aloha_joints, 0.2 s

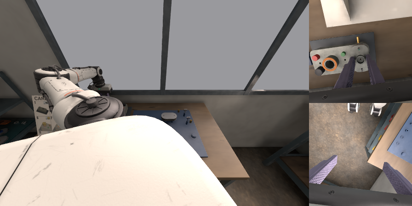R joints 132 5 -104 69 132 -97 61, 441 5 423, 0 0 -100, 0 100 0, 128. L joints 90 125 -108 57 100 -75 1, -28 785 89, 0 0 -100, -94 34 0, 31. Torso joints 385. Base. Head 70 38. Camera 100 81 587, 27 74 -61, 94 -34 0
[1.566, 2.180, -1.889, 0.997, 1.749, -1.301, 0.020, 0.25, 2.300, 0.083, -1.822, 1.199, 2.307, -1.689, 1.067, 1.00, 0.385, 0.000, 0.000, 0.000, 1.220, 0.662]

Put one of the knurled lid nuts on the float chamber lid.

[1.541, 2.191, -1.855, 1.022, 1.747, -1.316, 0.034, 0.32, 2.300, 0.084, -1.822, 1.200, 2.307, -1.688, 1.067, 1.00, 0.385, 0.000, 0.000, 0.000, 1.219, 0.662]
